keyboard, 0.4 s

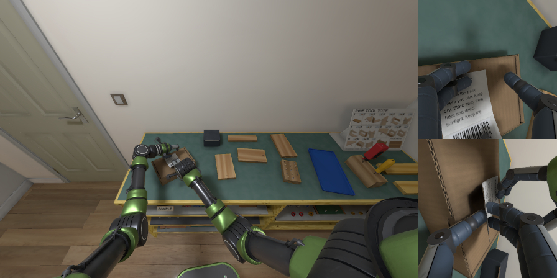R -195 738 522, -48 47 74, -25 -88 39, 0, tips 0 -8 144, 12 5 146, -12 5 146. L -227 734 614, 22 82 54, 85 -43 30, 44, tips 0 31 146, 12 -30 147, -12 -29 146. Base. Camera 840, 0 71 70, 100 0 0

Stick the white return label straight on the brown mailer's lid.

R> a2 f1 w2 L> d14 f3 s21 middle 0 -2 1
